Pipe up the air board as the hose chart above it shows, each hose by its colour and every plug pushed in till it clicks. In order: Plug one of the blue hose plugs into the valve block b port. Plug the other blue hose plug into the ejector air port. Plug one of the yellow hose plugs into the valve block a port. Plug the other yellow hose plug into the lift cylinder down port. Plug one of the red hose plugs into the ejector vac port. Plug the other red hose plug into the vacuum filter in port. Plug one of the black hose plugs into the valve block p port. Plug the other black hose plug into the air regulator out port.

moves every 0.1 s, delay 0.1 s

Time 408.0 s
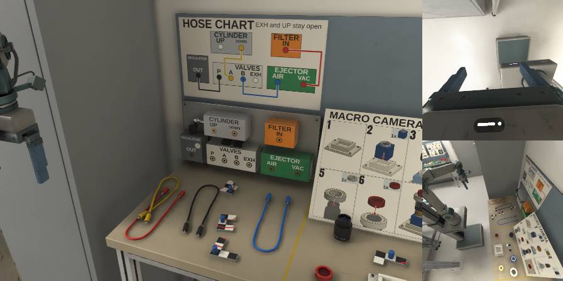C526 R411587395500600500593500463110e441522313

hold
B504500496
B514500484
B528499467
R502501503 B541498451
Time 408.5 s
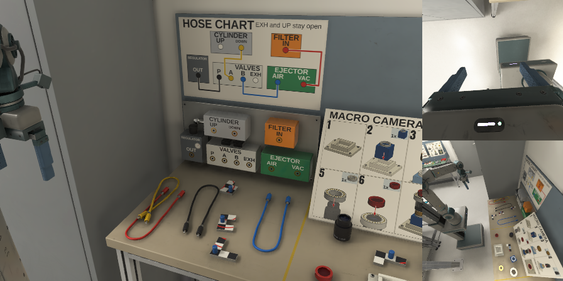C526 R418587402500600500591500459110e444522318

R503501502 B551497441
B558497436
B561496433
B560496433
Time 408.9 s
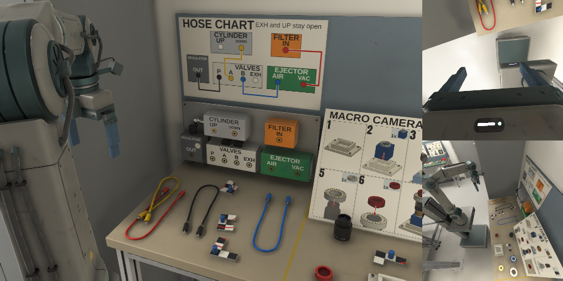C526 R449587426500600500582500443110e459522339

B555497438
B547498449
B537498460
B524499474
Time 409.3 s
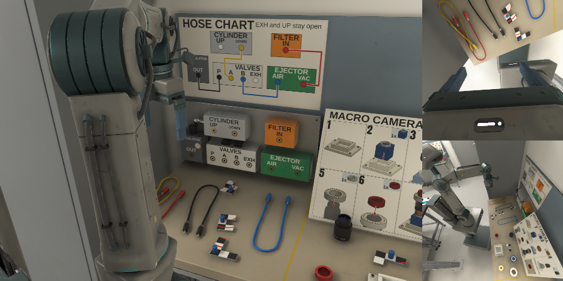C526 R480587442500600500571500430110e474522354

R498499499 B510500490
hold
hold
hold
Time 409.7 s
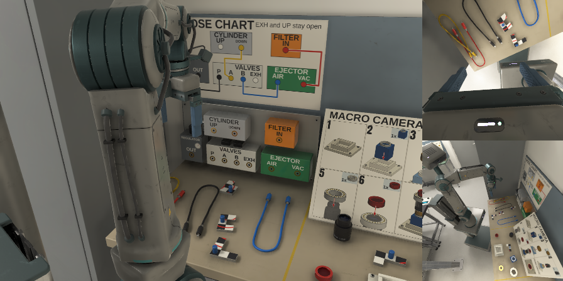C526 R482587443500600500570500429110e476522356

hold
hold
R508506503501498499460 B500500500
R518514508503496497460
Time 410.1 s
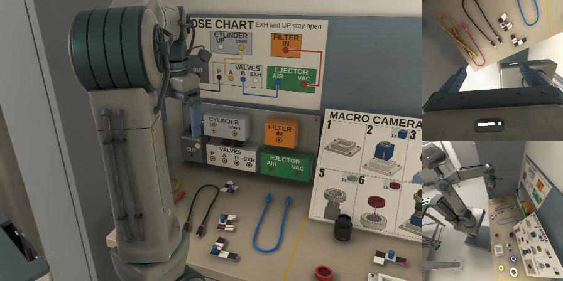C526 R484588444501600500571500430105e477522356

R528522513504494496460
R534527516506493495460
R539531518507492494464
R540532518507491494500
